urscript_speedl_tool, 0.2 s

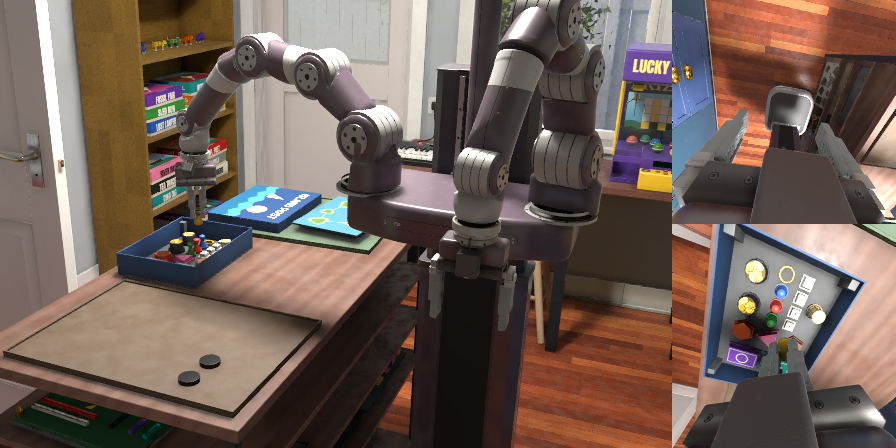R -326 615 1764, 0 100 -1, 99 0 17, 13. L 211 524 1053, 0 100 0, -92 0 39, 94. Base. Camera 738, 1 34 94, 100 -2 0

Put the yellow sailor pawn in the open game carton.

speedl(in_tool([0.228, 0.050, 0.040, 0.01, 0.00, 0.62]), a=5) # right
rq_move(254) # right
speedl(in_tool([-0.002, 0.000, -0.001, 0.00, 0.00, 0.00]), a=5) # left
rq_move(0) # left
set_base([0.000, 0.000, 0.00])
